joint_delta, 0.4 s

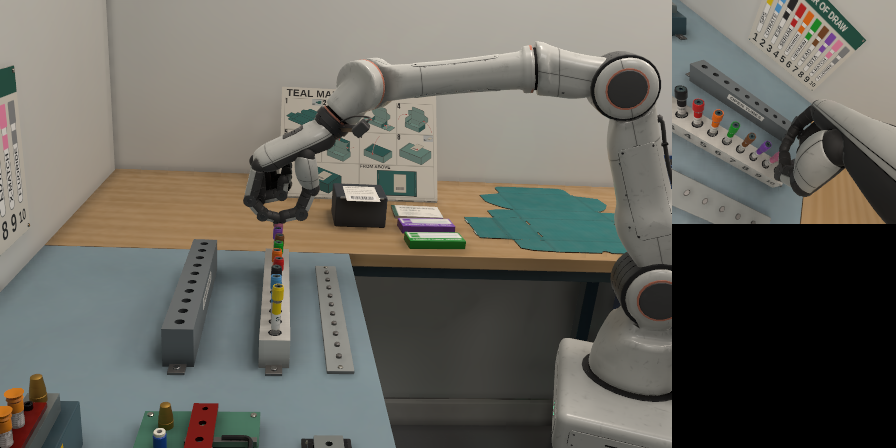R joints -8 13 88 1 49 -35, 707 144 115, 4 1 -100, 92 39 4, 0, tips 24 58 153, 28 72 155, 9 63 91, -14 59 81, -31 59 74. Torso joints 337. Camera 268 1184 514, 29 -90 -33, -95 -32 6

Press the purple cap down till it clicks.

R474489495470510539500t504521489i503481488m499498507r500499506l501498506
